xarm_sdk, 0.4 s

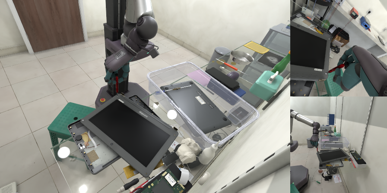R 470 -396 90, -2 -6 -100, -15 -99 6, 1, tips 18 34 106, 19 55 108, 7 45 63, -10 43 56, -22 42 51. Camera 878 -664 503, -48 53 -70, 65 75 12
arm.set_servo_cartesian([469.7, -396.3, 90.3, 176.6, 0.7, -8.8])
arm.set_gripper_position(6)
arm.move_thumb(18.1, 34.4, 106.4)
arm.move_index(18.8, 54.9, 107.6)
arm.move_middle(6.7, 45.3, 62.9)
arm.move_ring(-10.5, 42.7, 56.1)
arm.move_little(-22.1, 42.2, 51.3)

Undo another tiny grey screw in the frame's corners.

arm.set_servo_cartesian([471.6, -396.7, 90.0, 176.7, 0.7, 9.7])
arm.set_gripper_position(0)
arm.move_thumb(18.5, 39.4, 104.4)
arm.move_index(19.8, 49.8, 104.7)
arm.move_middle(6.7, 45.4, 62.9)
arm.move_ring(-10.6, 42.6, 56.0)
arm.move_little(-21.7, 42.2, 51.4)
